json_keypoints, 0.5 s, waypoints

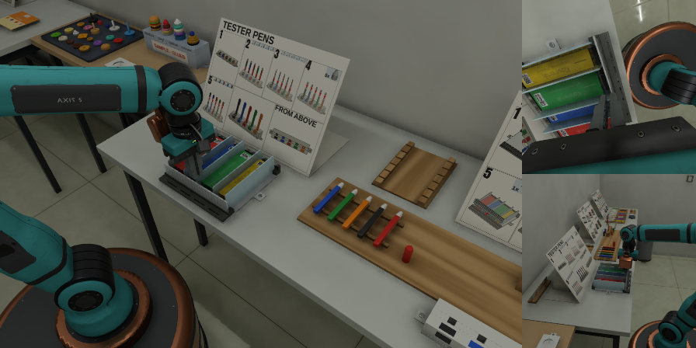R 387 -70 84, 0 1 -100, -98 -22 0, 6. Base. Camera 155 -769 734, 37 63 -68, 84 -54 -5
{"arm": {"points": [386.9, -71.7, 203.8, 399.7, -67.1, 83.9, 374.3, -72.8, 83.7]}, "base": [0.0, 0.0, 0.000]}

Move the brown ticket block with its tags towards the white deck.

{"arm": {"points": [424.3, 21.6, 243.1, 461.2, 21.8, 124.3, 399.3, 44.5, 123.4]}, "base": [-0.2, 0.6, 0.000]}
